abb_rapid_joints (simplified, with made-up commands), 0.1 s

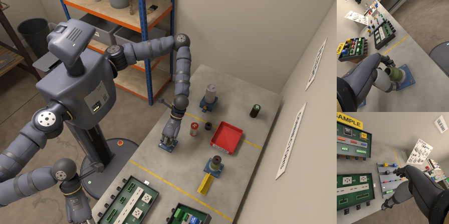R joints 67 89 -49 135 -115 99 -100, 402 -400 238, 1 0 -100, 77 -64 0, 96, tips 15 -12 123, 21 106 124, 4 106 125, -13 107 122, -28 104 102. L joints 100 46 -119 112 113 -35 -40, 437 98 68, 0 1 -100, -2 100 1, 49, tips 15 -15 124, 24 -79 126, 6 -79 125, -10 -41 61, -21 -39 55. Torso joints 733. Base. Camera 738 -434 1141, -29 51 -81, 87 50 0
T_ROB_R: MoveAbsJ [67.5,89.0,-49.1,135.2,-114.7,98.7,-99.8], v10, fine, tool0;
T_ROB_R: g_MoveTo 96.0;
T_ROB_R: Set_thumb [15.0,-12.0,123.1];
T_ROB_R: Set_index [21.1,105.7,124.2];
T_ROB_R: Set_middle [4.0,106.3,125.3];
T_ROB_R: Set_ring [-12.5,106.7,121.6];
T_ROB_R: Set_little [-28.1,104.4,102.2];
T_ROB_L: MoveAbsJ [99.9,45.9,-119.3,112.1,112.7,-35.4,-39.9], v10, fine, tool0;
T_ROB_L: g_MoveTo 49.3;
T_ROB_L: Set_thumb [15.0,-14.8,124.4];
T_ROB_L: Set_index [23.6,-79.3,125.6];
T_ROB_L: Set_middle [6.4,-78.9,124.9];
T_ROB_L: Set_ring [-9.9,-41.1,60.7];
T_ROB_L: Set_little [-21.2,-39.3,55.2];
Set_torso [733.4];
Set_base [0.0,0.0,0.0];

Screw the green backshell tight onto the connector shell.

T_ROB_R: MoveAbsJ [67.7,88.8,-48.9,135.2,-114.4,99.1,-99.9], v10, fine, tool0;
T_ROB_L: MoveAbsJ [107.8,45.1,-129.4,118.0,96.4,-24.1,-11.1], v500, fine, tool0;
T_ROB_L: g_MoveTo 49.2;
T_ROB_L: Set_thumb [15.0,-15.1,124.4];
T_ROB_L: Set_index [23.5,-79.2,125.6];
T_ROB_L: Set_middle [6.4,-78.7,124.9];
T_ROB_L: Set_ring [-9.9,-40.1,65.7];
T_ROB_L: Set_little [-21.2,-39.3,57.2];
Set_torso [731.6];
Set_base [-0.1,0.0,0.0];
